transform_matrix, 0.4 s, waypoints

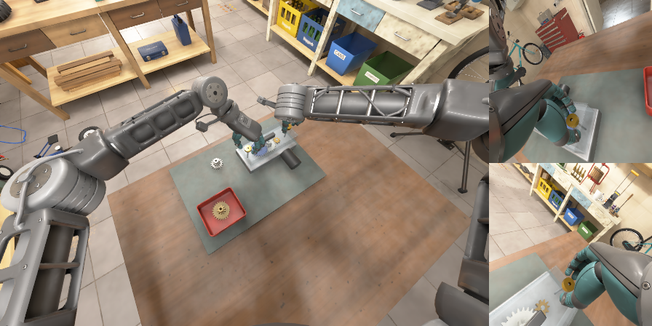R 589 -220 108, 0 0 -100, 71 -71 0, 33, tips 15 23 124, 24 70 125, 6 71 125, -10 40 66. L 516 -57 110, 0 1 -100, 38 93 1, 33, tips 15 -23 124, 24 -71 125, 6 -71 125, -10 -40 66. Base. Head -8 64. Camera 222 -8 597, 44 -6 -90, -13 -99 0
right matrix: 0.707 0.708 -0.003 0.589 0.708 -0.707 0.003 -0.220 0.000 -0.005 -1.000 0.108; gripper: 0.033; thumb: 0.015 0.023 0.124; index: 0.024 0.070 0.125; middle: 0.006 0.071 0.125; ring: -0.010 0.040 0.066
left matrix: -0.925 0.379 0.003 0.516 0.379 0.925 0.006 -0.057 -0.001 0.006 -1.000 0.110; gripper: 0.033; thumb: 0.015 -0.023 0.124; index: 0.024 -0.071 0.125; middle: 0.006 -0.071 0.125; ring: -0.010 -0.040 0.066
base: 0.000 0.000 0.000
head: -0.135 1.112

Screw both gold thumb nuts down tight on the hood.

right matrix: 0.089 0.996 -0.005 0.588 0.996 -0.089 0.001 -0.220 0.001 -0.005 -1.000 0.109; ring: -0.010 0.041 0.065
left matrix: -0.951 -0.310 -0.005 0.516 -0.310 0.951 -0.009 -0.058 0.008 -0.007 -1.000 0.111; thumb: 0.014 -0.023 0.124; ring: -0.010 -0.041 0.065
